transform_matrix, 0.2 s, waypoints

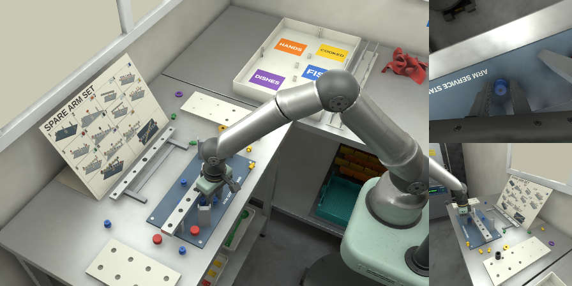R 537 227 25, 0 0 -100, 26 97 0, 28. Camera 181 891 1089, 32 -60 -73, -88 -48 0
matrix: -0.965 0.261 -0.002 0.537 0.261 0.965 0.004 0.227 0.003 0.003 -1.000 0.025; gripper: 0.028

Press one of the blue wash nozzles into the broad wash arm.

gripper: 0.000
